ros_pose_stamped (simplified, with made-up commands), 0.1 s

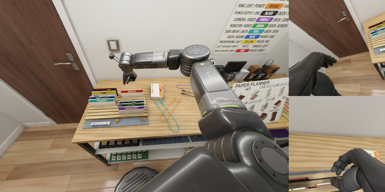R 619 -203 162, 14 33 -93, 59 -79 -20, 9, tips 15 35 124, 24 59 125, 7 59 125, -10 40 66, -21 40 59. L 272 342 476, 0 0 -100, -100 0 0, 96, tips 15 12 123, 21 -106 124, 4 -106 125, -13 -107 122, -28 -104 102. Base. Head -30 44. Camera 76 -40 583, 61 -36 -71, -50 -87 1
right_pose: {position: {x: 0.6194, y: -0.2032, z: 0.1620}, orientation: {x: -0.938, y: -0.294, z: -0.117, w: 0.141}}
right_gripper: {position: 0.0089}
right_thumb: {thumb_x: 0.0146, thumb_y: 0.0347, thumb_z: 0.1243}
right_index: {index_x: 0.0236, index_y: 0.0585, index_z: 0.1253}
right_middle: {middle_x: 0.0065, middle_y: 0.0586, middle_z: 0.1253}
right_ring: {ring_x: -0.0100, ring_y: 0.0400, ring_z: 0.0659}
right_little: {little_x: -0.0211, little_y: 0.0396, little_z: 0.0595}
left_pose: {position: {x: 0.2724, y: 0.3416, z: 0.4765}, orientation: {x: -0.707, y: 0.707, z: 0.001, w: 0.001}}
left_gripper: {position: 0.0960}
left_thumb: {thumb_x: 0.0150, thumb_y: 0.0120, thumb_z: 0.1231}
left_index: {index_x: 0.0211, index_y: -0.1057, index_z: 0.1242}
left_middle: {middle_x: 0.0040, middle_y: -0.1062, middle_z: 0.1253}
left_ring: {ring_x: -0.0126, ring_y: -0.1069, ring_z: 0.1215}
left_little: {little_x: -0.0282, little_y: -0.1044, little_z: 0.1022}
base: {forward: 0.0000, left: 0.0000, turn_left: 0.000}
head: {pan: -0.519, tilt: 0.766}

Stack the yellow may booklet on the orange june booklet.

right_pose: {position: {x: 0.6388, y: -0.1467, z: 0.1637}, orientation: {x: -0.916, y: -0.385, z: -0.104, w: 0.049}}
right_gripper: {position: 0.0088}
right_thumb: {thumb_x: 0.0147, thumb_y: 0.0346, thumb_z: 0.1243}
right_index: {index_x: 0.0236, index_y: 0.0575, index_z: 0.1252}
right_ring: {ring_x: -0.0100, ring_y: 0.0401, ring_z: 0.0658}
right_little: {little_x: -0.0213, little_y: 0.0395, little_z: 0.0592}
left_pose: {position: {x: 0.2725, y: 0.3421, z: 0.4762}, orientation: {x: -0.707, y: 0.707, z: 0.001, w: 0.001}}
base: {forward: -0.0001, left: -0.0002, turn_left: 0.000}
